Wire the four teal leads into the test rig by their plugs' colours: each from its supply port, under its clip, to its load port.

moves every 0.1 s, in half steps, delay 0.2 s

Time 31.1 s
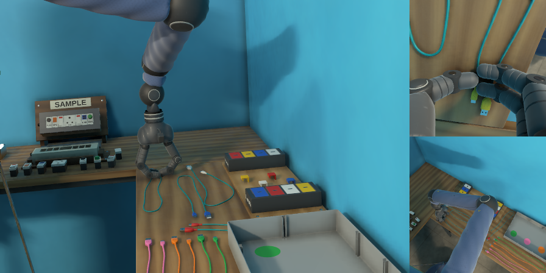C514 R458630671500600500403500476000t500490659i515508660m485508660e488499578

hold
Rt500501498i500498498m500497499
Rt500503497i500496497m500495498
hold
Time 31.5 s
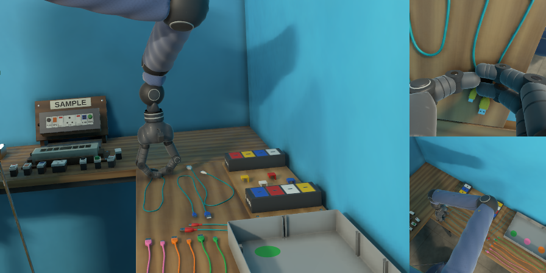C514 R458630671500600500403500476000t500492660i515506661m485509660e488499578

Ri500496498
Rm500497499
hold
hold
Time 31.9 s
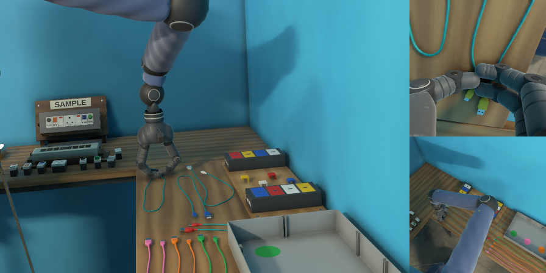C514 R458630671500600500403500476000t500492659i515506660m485506659e488499578

hold
R498494501t500505497i500495498m500497499
R498488501
R496480502
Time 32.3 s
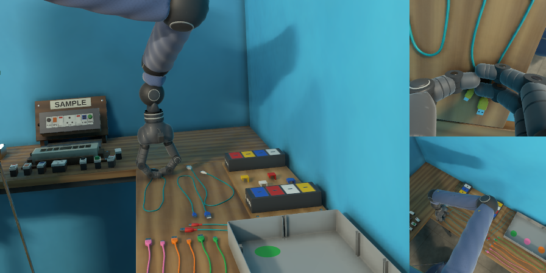C514 R458630671500600500403500476000t500492659i515505660m485506660e488499578

R496472502i500495497m500497498
R499466503
R499466503
R498478501
